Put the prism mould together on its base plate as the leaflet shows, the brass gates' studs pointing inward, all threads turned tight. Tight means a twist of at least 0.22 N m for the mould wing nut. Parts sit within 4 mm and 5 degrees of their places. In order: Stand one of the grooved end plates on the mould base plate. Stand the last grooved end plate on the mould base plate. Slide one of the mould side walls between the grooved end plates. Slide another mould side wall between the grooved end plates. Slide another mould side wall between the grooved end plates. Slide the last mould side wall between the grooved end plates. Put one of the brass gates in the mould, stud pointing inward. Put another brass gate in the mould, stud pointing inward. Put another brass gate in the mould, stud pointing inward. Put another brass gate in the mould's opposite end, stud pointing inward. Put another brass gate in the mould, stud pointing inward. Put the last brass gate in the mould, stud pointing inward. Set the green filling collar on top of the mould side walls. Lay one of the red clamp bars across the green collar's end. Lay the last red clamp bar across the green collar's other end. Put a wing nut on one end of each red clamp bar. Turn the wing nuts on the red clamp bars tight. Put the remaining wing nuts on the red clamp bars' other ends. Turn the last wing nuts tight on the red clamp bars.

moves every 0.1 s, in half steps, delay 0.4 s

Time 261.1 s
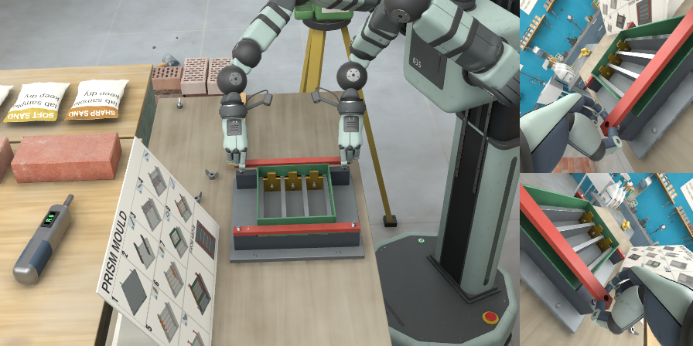C539 R476751565498600499502499400008t515525591i516552592m505538553r492536547e515674642 L539750563501600499508501600008t515476591i516449592m505462553r492464546e567650566

hold
hold
R504496500
hold
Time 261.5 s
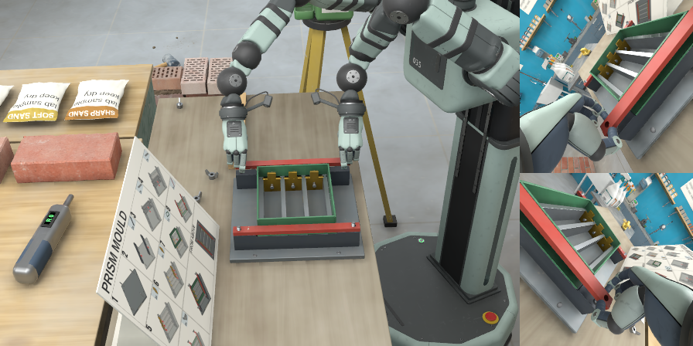C539 R476752565498600499502499400008t515525591i516552592m505538553r492536547e515675642 L539751563501600499508501600008t515476591i516449592m505462553r492464546e566651566

R504498500502502499500
R503500501 L502502499502502499500
R502504499 L502506499
R501506502 L501508502
R502506504 L502506504
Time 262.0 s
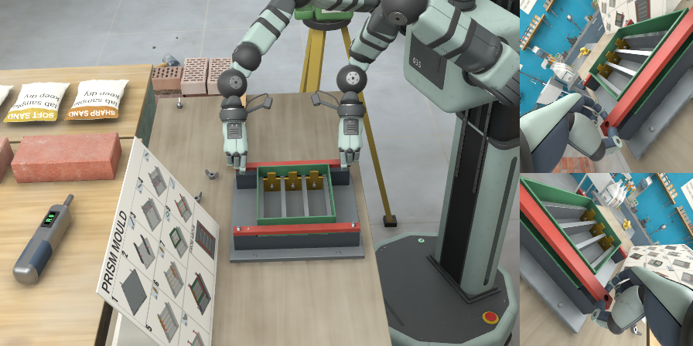C539 R476753565498600499502499400008t515525591i516552592m505538553r492537547e514676641 L539753563501600499508501600008t515476591i516449592m505462553r492464546e565652566

R504504500 L506504498
R510502494 L509502494
R510500498 L510500498
R508498503 L506500504
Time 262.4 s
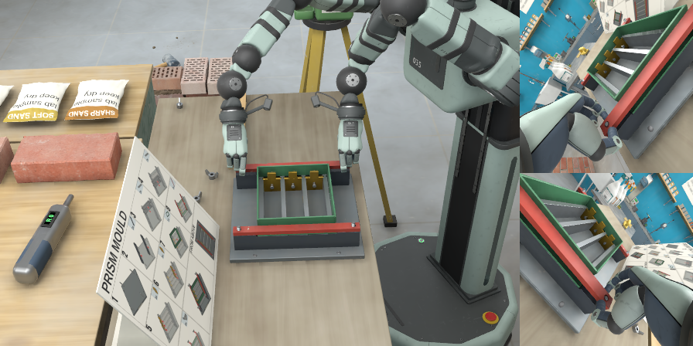C539 R476755565499600500501500400007t515525591i516552592m505538553r492537547e514677641 L538754563501600499508500600008t515476591i516449592m505462553r492464546e565653566

R504498500 L503500501
R500498494 L500500494
R502500495 L500500496
R504502500 L503502501
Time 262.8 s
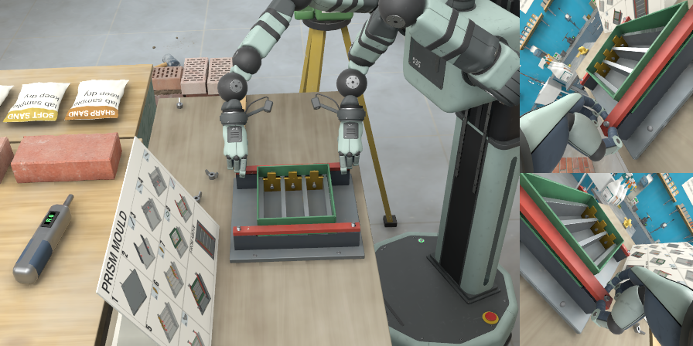C539 R476756565498600500501500400007t515525591i516552592m505538553r492537547e514677641 L539755563501600499508500600008t515476591i516449592m505462553r492464546e564653566

hold
R504500500
hold
hold
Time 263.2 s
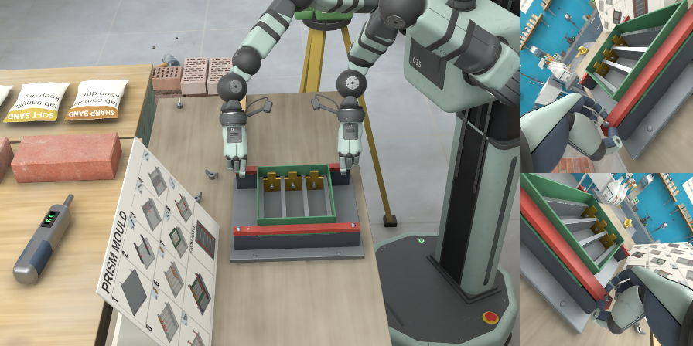C539 R476756565499600500501500400007t515525591i516552592m505538553r492537547e514678640 L538755563501600500509500600008t515476591i516449592m505462553r492464546e564654566

R504500500t502509496i501491496 L504502500t500491495i501509495
Rt500499500i500499500 Lt500501500i500501500
Ri500501500 L504502500500500500500i500499500
Rt500499500
Rt500499500i500501500 Lt500501500i500499500
Rt500498500i500501500 L502500499t500502500i500499500
Rt500496500i500504500 Lt499505501i500497500
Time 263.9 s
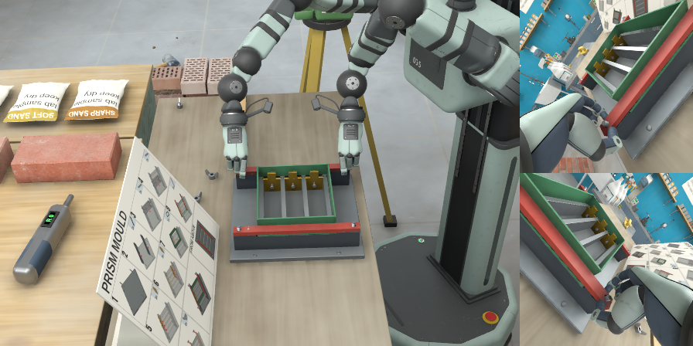C539 R476756565499600500501500400008t515524591i515552593m505538553r492537547e514678641 L539756563501600499509501600008t515476591i516448592m505462553r492464546e564654566

Lt499504500i500496500
Rt500499500m500499502r500499502 Lt500501500m500501502r500501502
Rt499501499i499501499m500500505r500499504 Lt500498499i499498499m500500505r500501504
Rt499499500i499503499m500500505r500499504 Lt500500499i499497499m500500505r500502506
Rm500500505r500499505 Lm500500505r500502505
Rm500499504r500499504 Lt499502500i499498500m500500504r500501505
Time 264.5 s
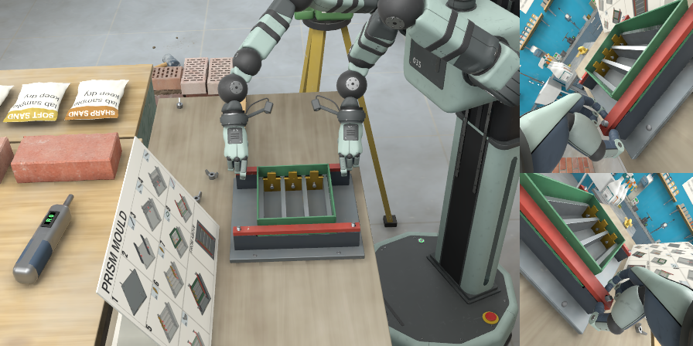C539 R476757565499600500501500400014t515520591i515556593m505538553r492537547e514678640 L539756563501600499508501600015t515481591i516444592m505462553r492464546e564654566

Rm500499504r500499504 Lt499501500m500501504
hold
hold
Lt500500501i500499502m500500501
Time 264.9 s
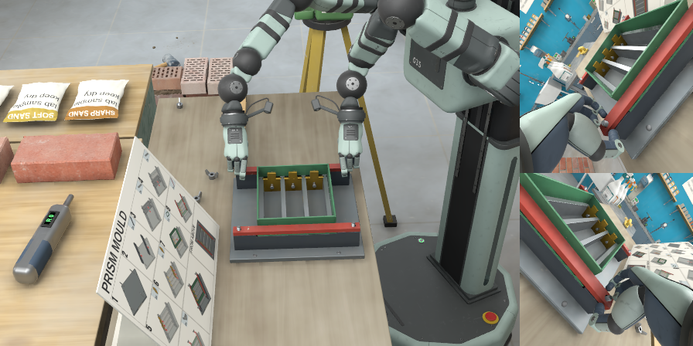C539 R476757565499600500501500400016t514519591i514559592m505537558r492535552e514678640 L539756563501600499508501600016t515480590i515441591m505463558r492466552e564654566

Lt500505507i500493508m499499510
Lt500515513i501482513m499492527
Lt500524512i504476510m499468540
Rm500501501 Lt501524506i504481504m500448534
Lt499515501i505492501m501450521
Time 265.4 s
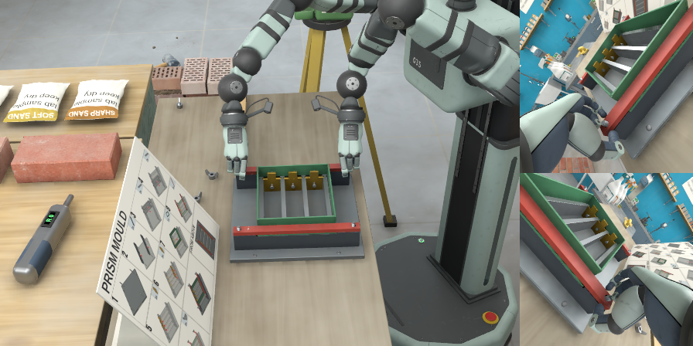C539 R476757565499600500501500400017t514519591i514560592m505536562r492534555e514678641 L539756563501600499508501600017t514481590i514440592m505464562r492467555e564654566

Lt499507499i503496500m501455514
Lm502454509
Rm500499499 Li501498499m502450505
Lm502444503
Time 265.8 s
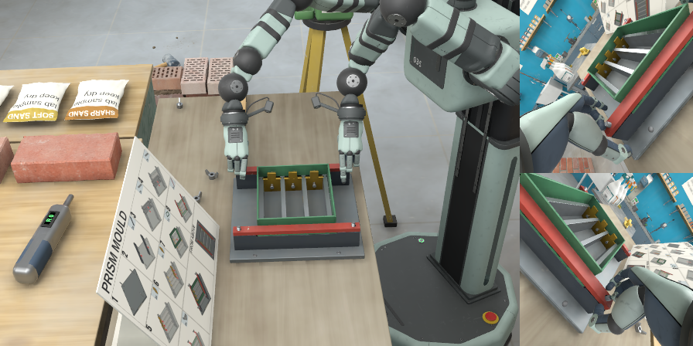C539 R476756566498600500501500400017t514519591i514560592m505536562r492534555e514678640 L539754563500600498508502600056t514504604i517415605m504456591r492467555e565653566

Lm500486498
Ri499501501m500500501 Lm499509503
Rt500496506i500507508m499501510 Li500497499m499515505
Rt500485512i501518513m499508527 Lm500510503
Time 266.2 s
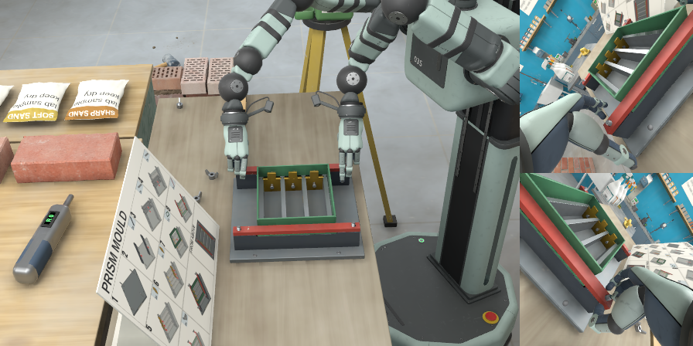C539 R476756566498600499501500400017t514519591i514560592m505537563r492534555e514678640 L539753564501600498508502600076t513510603i520413605m505432602r492467555e564654566

Rt501476512i504524511m498532540
Rt501475506i504519505m500550532 Lm500502500
Rt499484501i505508501m501541519
Rt498493499i503504499m501543510
